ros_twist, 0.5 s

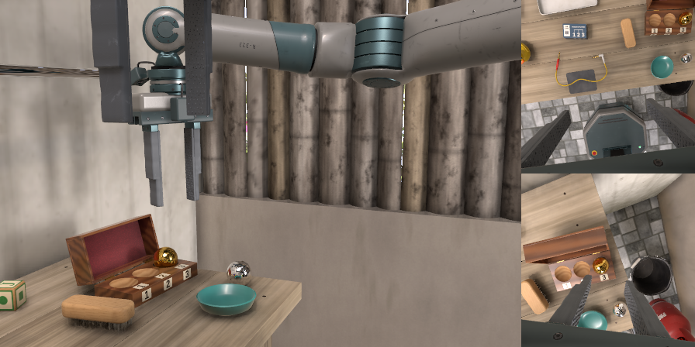R 757 -320 135, -1 0 -100, -48 -88 1, 56. L 584 -20 289, 0 0 -100, 0 -100 0, 128. Camera 313 408 303, 37 -92 -16, -93 -37 -1

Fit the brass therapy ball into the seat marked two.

right_twist: {linear: {x: 0.014, y: 0.009, z: -0.054}, angular: {x: 0.00, y: 0.00, z: -0.03}}
right_gripper: {position: 0.056}
left_twist: {linear: {x: 0.000, y: 0.000, z: 0.000}, angular: {x: 0.00, y: 0.00, z: 0.00}}
left_gripper: {position: 0.128}
